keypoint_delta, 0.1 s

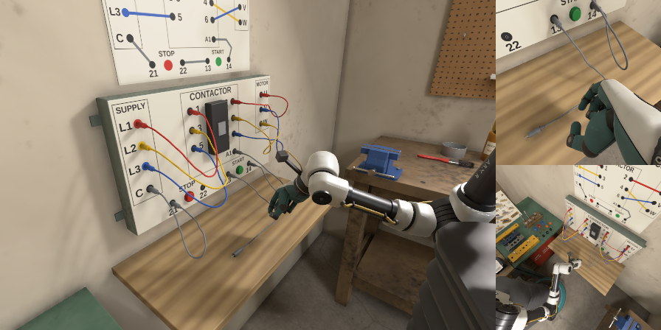R 58 457 654, -54 80 -25, -5 26 96, 11, tips 18 28 106, 18 66 108, 6 43 74, -10 41 66, -21 39 60. Base. Camera 549, -1 41 91, 100 2 0

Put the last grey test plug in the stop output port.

R489506488512501486501500494t500500500i500500500m500500499r500500500l500500500 B500500500
